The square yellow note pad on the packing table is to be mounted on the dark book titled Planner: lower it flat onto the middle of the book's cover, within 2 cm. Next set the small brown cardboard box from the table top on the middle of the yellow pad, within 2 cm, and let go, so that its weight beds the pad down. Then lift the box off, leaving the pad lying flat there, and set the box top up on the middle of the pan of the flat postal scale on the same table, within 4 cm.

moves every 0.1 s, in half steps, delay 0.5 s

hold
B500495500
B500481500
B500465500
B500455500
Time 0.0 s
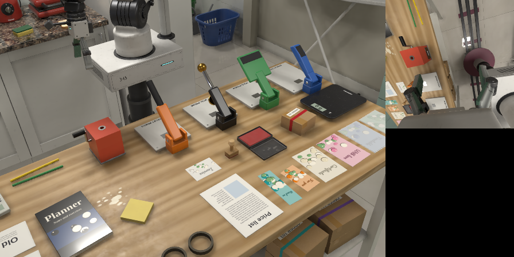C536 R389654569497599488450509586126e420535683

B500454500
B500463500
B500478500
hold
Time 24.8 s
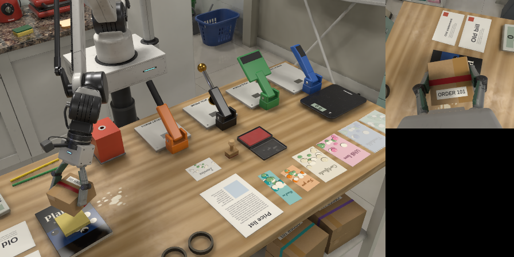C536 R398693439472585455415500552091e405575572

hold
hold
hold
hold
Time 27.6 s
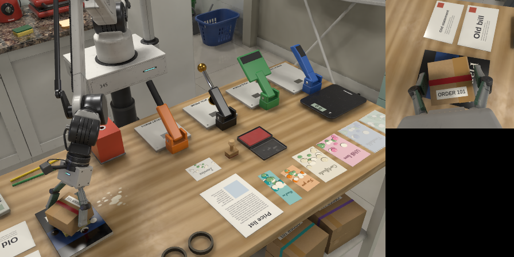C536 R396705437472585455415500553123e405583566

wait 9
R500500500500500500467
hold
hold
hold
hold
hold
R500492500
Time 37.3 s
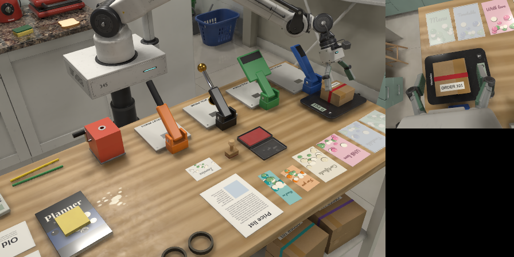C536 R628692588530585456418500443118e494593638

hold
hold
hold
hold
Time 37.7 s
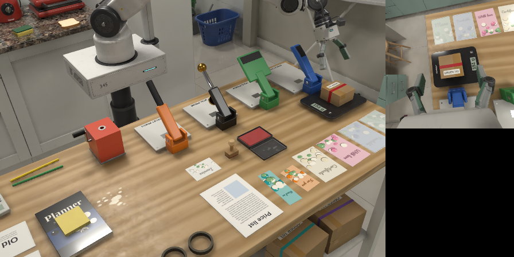C536 R622676597530585456418500443118e486579643

hold
hold
hold
hold
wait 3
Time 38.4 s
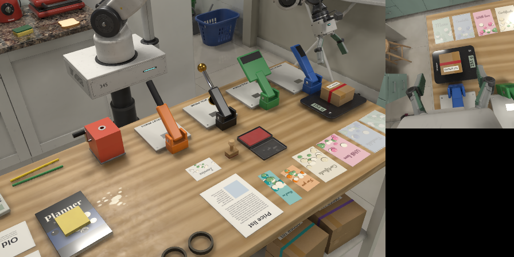C536 R621674598530585456418500443118e485578644

hold
hold
hold
hold
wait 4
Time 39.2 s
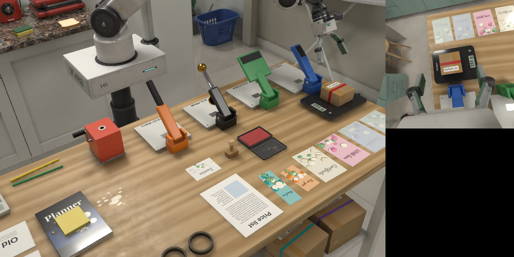C536 R621674598530585456418500443118e485578644

hold
hold
hold
hold
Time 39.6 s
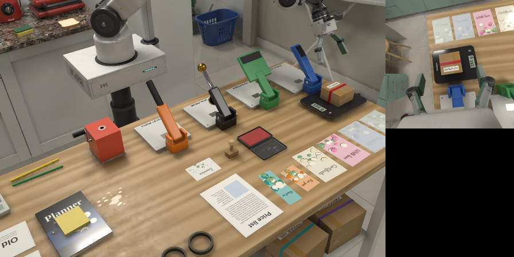C536 R621674598530585456418500443118e485578644

done
